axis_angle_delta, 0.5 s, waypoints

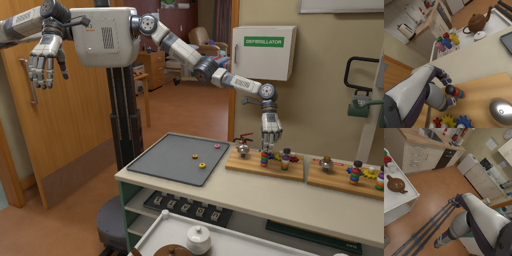R 625 21 448, 0 0 -100, 100 0 0, 96, tips 15 -12 123, 21 106 124, 4 106 125, -13 107 122, -28 104 102. L 426 738 116, 0 -1 -100, -100 0 0, 39, tips 18 -20 124, 23 -74 126, 6 -74 125, -10 -40 61, -22 -40 55. Base. Camera 1474 485 640, -92 -5 -39, -4 100 -2

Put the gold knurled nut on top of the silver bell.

right position: 0.0 0.0 0.0
left position: 0.0 0.0 1.5; gripper: 3.8; thumb: -0.2 0.0 0.0; index: 0.0 0.0 0.0; middle: 0.0 0.0 0.0; ring: 0.0 0.0 0.3; little: 0.1 0.1 0.3
base: 0.0 0.0 0.0
